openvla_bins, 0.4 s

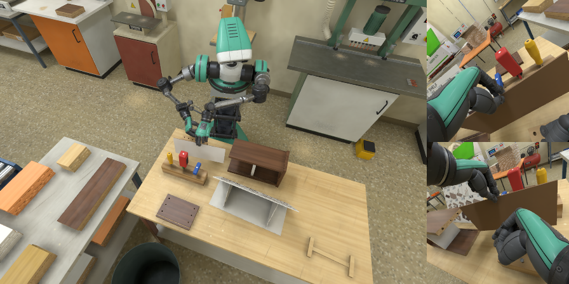R -75 -51 1368, 80 56 22, -33 71 -62, 0, tips 21 44 81, 17 48 125, 6 44 74, -10 40 66, -23 39 60. L -84 9 1263, -11 77 63, 26 -59 76, 0, tips 16 -38 123, 24 -49 125, 6 -49 125, -10 -43 56, -22 -41 51. Base. Camera 1209, 3 -60 -80

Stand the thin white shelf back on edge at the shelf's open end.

128 128 128 128 128 128 0 128 128 128 128 128 128 128 128 128 128 128 128 128 128 128 139 140 136 136 132 150 0 128 128 128 128 128 128 128 128 128 128 128 128 128 128 128 128 128 128
